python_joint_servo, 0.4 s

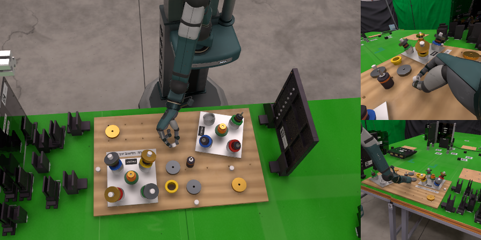R joints 29 18 139 -35 62, 526 -214 43, 72 21 -66, 28 -96 0, 5, tips 16 33 124, 15 61 126, 7 44 67. Torso joints 486. Base. Camera 1157 -405 1448, -46 15 -88, 22 97 6
arm.servo_j([0.502, 0.313, 2.424, -0.611, 1.083])
arm.gripper.move(0.005)
arm.move_thumb(0.016, 0.033, 0.124)
arm.move_index(0.015, 0.061, 0.126)
arm.move_middle(0.007, 0.044, 0.067)
torso.move(0.486)
base.move(0.000, 0.000, 0.000)

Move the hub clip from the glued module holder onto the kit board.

arm.servo_j([0.498, 0.334, 2.428, -0.641, 1.084])
arm.gripper.move(0.000)
arm.move_thumb(0.016, 0.037, 0.123)
arm.move_index(0.016, 0.056, 0.124)
